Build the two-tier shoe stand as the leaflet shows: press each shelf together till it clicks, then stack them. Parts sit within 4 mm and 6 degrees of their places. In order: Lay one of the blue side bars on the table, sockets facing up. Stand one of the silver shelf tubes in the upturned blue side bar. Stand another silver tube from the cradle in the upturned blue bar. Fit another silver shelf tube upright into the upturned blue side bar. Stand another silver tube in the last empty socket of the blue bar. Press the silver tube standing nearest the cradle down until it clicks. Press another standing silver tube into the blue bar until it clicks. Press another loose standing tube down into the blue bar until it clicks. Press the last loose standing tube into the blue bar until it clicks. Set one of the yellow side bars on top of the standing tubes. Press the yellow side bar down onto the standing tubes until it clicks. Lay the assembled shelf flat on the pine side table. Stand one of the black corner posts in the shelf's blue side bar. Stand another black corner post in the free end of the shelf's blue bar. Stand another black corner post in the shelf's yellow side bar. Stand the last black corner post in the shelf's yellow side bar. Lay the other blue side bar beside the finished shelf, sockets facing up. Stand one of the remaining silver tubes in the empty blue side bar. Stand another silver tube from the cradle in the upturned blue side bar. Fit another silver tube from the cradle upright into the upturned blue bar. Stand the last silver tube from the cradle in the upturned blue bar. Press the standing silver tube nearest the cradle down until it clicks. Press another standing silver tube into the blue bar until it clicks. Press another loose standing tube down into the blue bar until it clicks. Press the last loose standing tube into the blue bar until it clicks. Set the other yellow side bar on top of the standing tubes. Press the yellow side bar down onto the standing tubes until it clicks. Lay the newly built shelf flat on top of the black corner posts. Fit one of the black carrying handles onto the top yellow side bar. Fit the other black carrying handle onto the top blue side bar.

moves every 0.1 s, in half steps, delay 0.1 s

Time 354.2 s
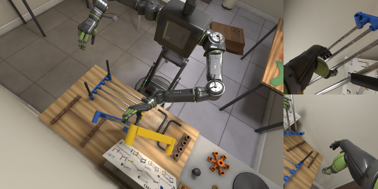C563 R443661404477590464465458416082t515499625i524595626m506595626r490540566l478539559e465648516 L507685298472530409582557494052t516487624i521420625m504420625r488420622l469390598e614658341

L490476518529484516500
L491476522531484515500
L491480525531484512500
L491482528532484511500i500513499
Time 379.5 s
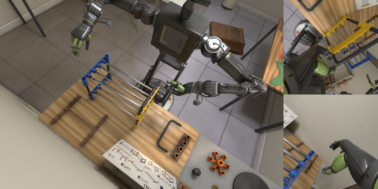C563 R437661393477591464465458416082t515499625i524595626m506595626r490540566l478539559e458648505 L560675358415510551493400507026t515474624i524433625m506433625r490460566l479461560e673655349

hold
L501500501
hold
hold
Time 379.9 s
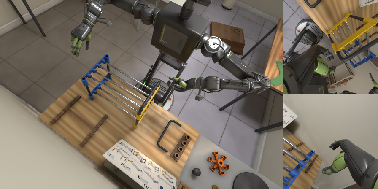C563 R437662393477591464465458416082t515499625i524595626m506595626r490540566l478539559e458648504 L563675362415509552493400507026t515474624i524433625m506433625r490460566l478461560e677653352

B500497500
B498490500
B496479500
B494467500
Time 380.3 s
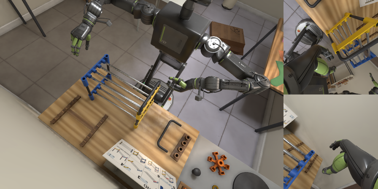C563 R436661393477591465465458416082t515499625i524595626m506595626r490540566l478539559e457648506 L562676363415509552493400507026t515474624i524433625m506433625r490460566l478461560e675654353

B492458500
L493496510 B490451500
B489446500
B489443500
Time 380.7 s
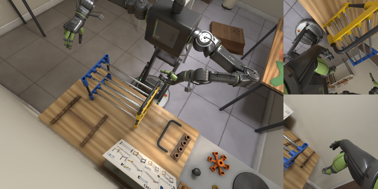C563 R423662406477591465465458416082t515499625i524595626m506595626r490540566l478539559e445648518 L549675376415509552493400507026t515474624i524433625m506433625r490460566l478461560e662654364

B489443499
B489445499
B490449500
B491456500
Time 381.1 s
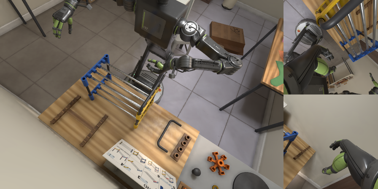C563 R405662424477591465465458416082t515499625i524595626m506595626r490540566l478539559e427648536 L531675394415510552493400507026t515474624i524433625m506433625r490460566l478461560e645653383

B493464500
B495474500
B497485500
hold
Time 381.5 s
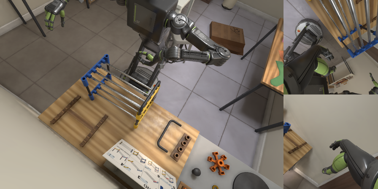C563 R392662437477590464465458416082t515499625i524595626m506595626r490540566l478539559e415648547 L519675406415510552493401507026t515474624i524433625m506433625r490460566l478461560e633653395

hold
hold
hold
L496496507500502500500
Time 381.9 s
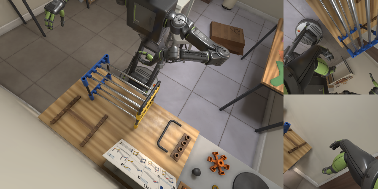C563 R393661436477591465465458416082t515499625i524595626m506595626r490540566l478539559e414648548 L519676405415509552493400507026t515474624i524433625m506433625r490460566l478461560e632653395

hold
L500498503
hold
hold
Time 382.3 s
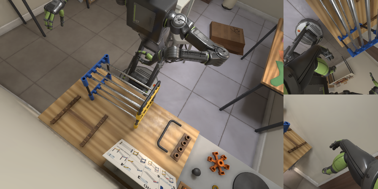C563 R392662437477591465465458416082t515499625i524595626m506595626r490540566l478539559e414648548 L518675406415509553493400507026t515474624i524433625m506433625r490460566l478461560e632654395

hold
L523504492497500497500
L543510482495500491500
L566516471491500484500
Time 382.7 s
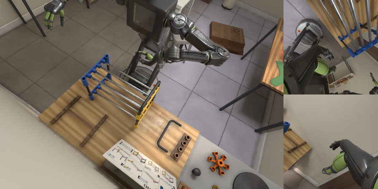C563 R392662437477591465465458416082t515499625i524595626m506595626r490540566l478539559e414648548 L520676405416510553492401507026t515474624i524433625m506433625r490460566l478461560e633653396

L580520463488500481500
L583526455486500480500
L578532449487500477500
L568538441485500473500
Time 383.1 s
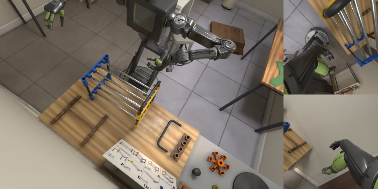C563 R392661437477591464465458416082t515499625i524595626m506595626r490540566l478539559e414648548 L536681397418525551480403515026t515474624i524433625m506433625r490460566l478461560e641647406

L561544437482500473500
L556546434482500473500
L553548434481500471500
L549548432481500471500
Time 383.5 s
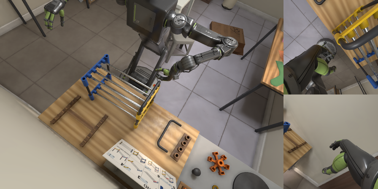C563 R392662437477591465465458416082t515499625i524595626m506595626r490540566l478539559e414648548 L550691384425547547461412526026t515474624i524433625m506433625r490460566l478461560e642645407

L546550432483500470500
L543550429483500470500
L540552429481498471500
L538554429481498471500
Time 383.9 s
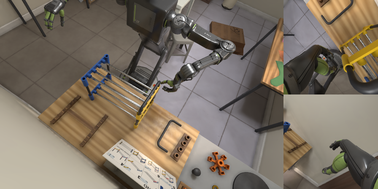C563 R392661437477591465465458416082t515499625i524595626m506595626r490540566l478539559e414648548 L561703368438567540444426537026t515474624i524433625m506433625r490460566l478461560e639649403

L535554429480500470500
L531556427480500470500
L528556427481500471500
L524558426481500471500e459534465
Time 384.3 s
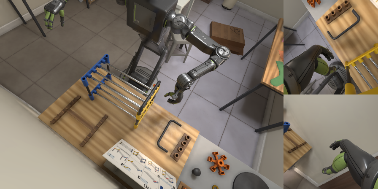C563 R392662437477591465465458416082t515499625i524595626m506595626r490540566l478539559e414648548 L570716352455584529429446546026t515474624i524433625m506433625r490460566l478461560e634655397

L521558426480500470500e456532465
L517558424478500471500
L514560424478500471500
L504562425480500470500
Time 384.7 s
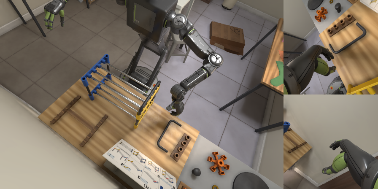C563 R392662437477591465465458416082t515499625i524595626m506595626r490540566l478539559e414648548 L576729335474595517420469552026t515474624i524433625m506433625r490460566l478461560e625662390

L491562423481500471500
L477560426482500475500
L467554432482500478500
L466542449486502483500
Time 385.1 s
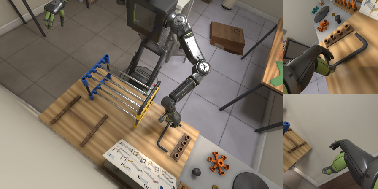C563 R392662437477591465465458416082t515499625i524595626m506595626r490540566l478539559e414648548 L577743317495600506416493554026t515474624i524433625m506433625r490460566l478461560e609672383

L474528467491502487500
L485512481
L495502494496500498500
hold
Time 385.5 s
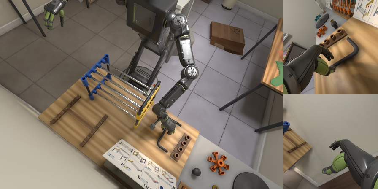C563 R392662437477591465465458416082t515499625i524595626m506595626r490540566l478539559e414648549 L572750309505600499416504555026t515474624i524433625m506433625r490460566l479461560e595678380

hold
hold
hold
L499500501
L497500503
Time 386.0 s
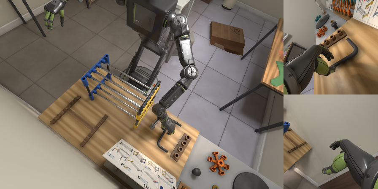C563 R392662437477591465465458416082t515499625i524595626m506595626r490540566l478539559e414648549 L572750309505600498416505555026t515474624i524433625m506433625r490460566l479461560e595678380

hold
hold
L501498501
hold
L503506503
